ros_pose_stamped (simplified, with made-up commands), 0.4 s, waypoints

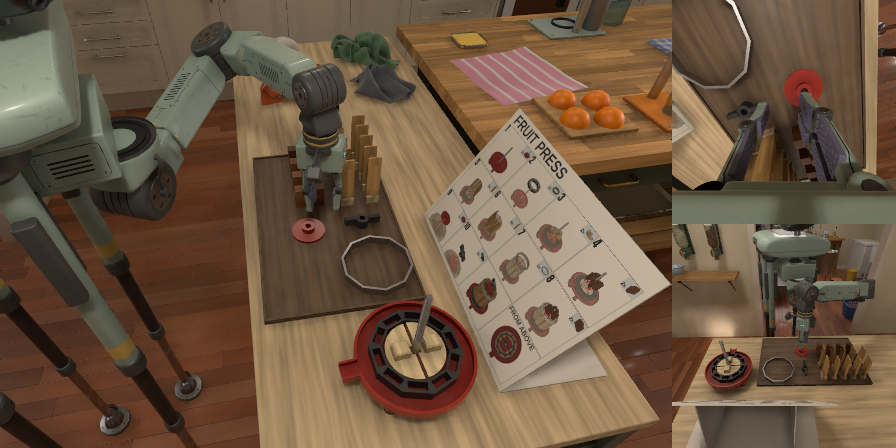R 557 -93 106, 2 1 -100, -82 57 -1, 38. Base. Camera 301 -699 702, 30 64 -71, 91 -42 0
pose: {position: {x: 0.5573, y: -0.0928, z: 0.1061}, orientation: {x: -0.463, y: 0.886, z: 0.001, w: 0.012}}
gripper: {position: 0.0381}
base: {forward: 0.0000, left: 0.0000, turn_left: 0.000}

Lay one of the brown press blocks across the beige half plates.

pose: {position: {x: 0.5645, y: 0.0084, z: 0.1040}, orientation: {x: -0.611, y: 0.792, z: 0.002, w: 0.002}}
base: {forward: -0.0001, left: 0.0001, turn_left: 0.000}
